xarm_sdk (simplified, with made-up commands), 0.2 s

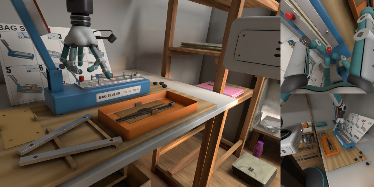R 601 276 124, 0 0 -100, -4 100 0, 28, tips 0 -22 133, 107 -35 135, 13 18 133, -13 18 133, -107 -35 134. Base. Camera 33 494 264, 72 -61 -33, -63 -78 6
arm.set_servo_cartesian([600.9, 276.1, 123.5, -180.0, -0.1, -177.7])
arm.set_gripper_position(153)
arm.move_thumb(0.0, -22.1, 132.7)
arm.move_index(106.9, -34.6, 134.6)
arm.move_middle(13.4, 17.9, 132.6)
arm.move_ring(-13.1, 17.9, 132.7)
arm.move_little(-106.9, -34.8, 134.2)
base.move(0.0, 0.0, 0.0)

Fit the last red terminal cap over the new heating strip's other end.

arm.set_servo_cartesian([607.6, 242.8, 143.2, -179.9, -0.2, -177.7])
arm.set_gripper_position(152)
arm.move_thumb(0.0, -22.4, 132.5)
arm.move_index(112.1, -36.6, 129.2)
arm.move_middle(12.9, 17.8, 132.8)
arm.move_ring(-13.5, 18.7, 132.4)
arm.move_little(-112.1, -36.2, 129.6)
base.move(-0.1, 0.1, 0.0)
